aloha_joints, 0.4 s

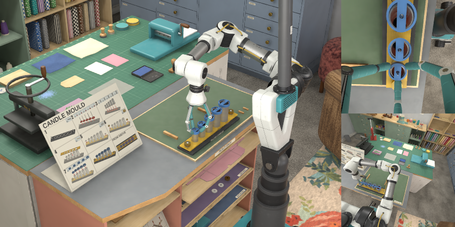R joints 114 -1 -90 101 -72 86 128, 320 176 953, -1 0 -100, -89 45 1, 33, tips 0 -24 199, 19 11 199, -20 11 199. Torso joints 257. Base. Camera -804 1681 2275, 54 -64 -55, -76 -65 1
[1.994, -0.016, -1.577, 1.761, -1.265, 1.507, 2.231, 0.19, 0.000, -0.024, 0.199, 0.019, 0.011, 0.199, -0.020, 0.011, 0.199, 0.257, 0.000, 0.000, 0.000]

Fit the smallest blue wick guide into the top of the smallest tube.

[1.994, -0.017, -1.578, 1.762, -1.267, 1.505, 2.233, 0.21, 0.000, -0.026, 0.199, 0.021, 0.012, 0.200, -0.022, 0.012, 0.199, 0.257, 0.000, 0.000, 0.000]
